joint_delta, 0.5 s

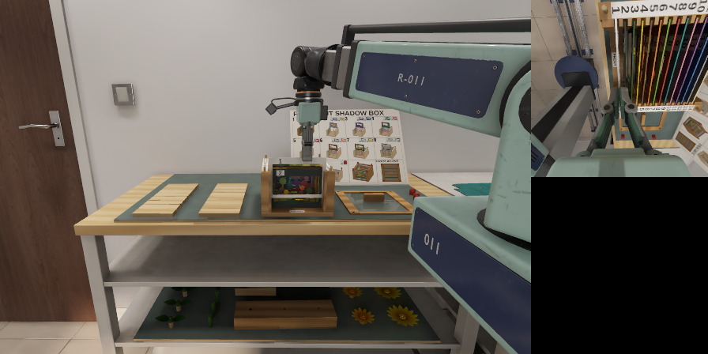R joints 66 101 30 30 0 -101 -64, 255 -466 971, 0 0 -100, -3 -100 0, 1. Torso joints 612. Base. Camera 371 268 1108, -1 -97 -25, -100 1 -1

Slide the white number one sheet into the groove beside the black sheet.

R500472498498500529500515 B500500500
